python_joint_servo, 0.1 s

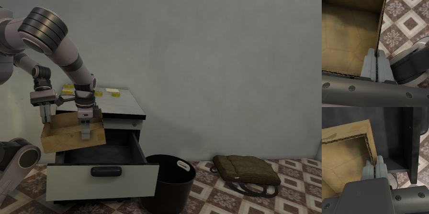R joints 58 113 -93 134 -108 49 -109, 225 -444 520, 15 3 -99, -70 -71 -13, 7. L joints 67 -14 -100 83 81 -49 137, 219 -236 516, -27 -53 -80, -69 69 -22, 7. Torso joints 54. Camera -441 -1062 919, 86 43 -27, 48 -87 15
right.servo_j([1.009, 1.972, -1.631, 2.331, -1.888, 0.856, -1.897])
right.gripper.move(0.007)
left.servo_j([1.173, -0.250, -1.739, 1.456, 1.414, -0.861, 2.389])
left.gripper.move(0.007)
torso.move(0.054)

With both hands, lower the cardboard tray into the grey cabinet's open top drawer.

right.servo_j([0.993, 1.934, -1.665, 2.307, -1.934, 0.811, -1.874])
right.gripper.move(0.004)
left.servo_j([1.145, -0.261, -1.754, 1.419, 1.406, -0.842, 2.359])
left.gripper.move(0.005)
